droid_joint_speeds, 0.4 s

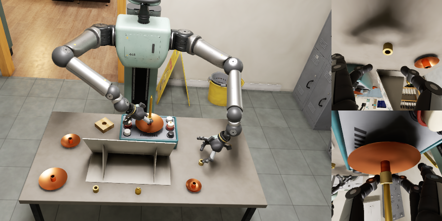R joints 99 27 -119 105 -27 32 -32, 411 55 141, -38 62 -69, -86 -51 2, 21, tips 0 -22 145, 23 77 145, 0 17 146, -23 85 143. L joints 93 48 -118 64 -55 41 -67, 606 344 73, 0 -51 -86, 100 0 0, 62, tips 0 41 139, 23 -98 133, 0 -39 141, -23 -102 129. Torso joints 686. Base. Camera 1627 -4 1245, -76 9 -65, 4 99 9

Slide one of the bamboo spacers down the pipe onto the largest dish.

[0.02, 0.02, 0.00, 0.00, -0.01, 0.03, -0.01, 0.81, 0.000, -0.022, 0.006, 0.000, 0.000, 0.000, 0.000, 0.026, 0.008, 0.000, -0.003, 0.003, 0.00, 0.00, 0.00, 0.00, 0.00, 0.00, 0.00, 0.50, 0.000, 0.000, 0.000, 0.000, 0.000, 0.000, 0.000, 0.000, 0.000, 0.000, 0.000, 0.000, 0.000, 0.000, 0.000, 0.000]
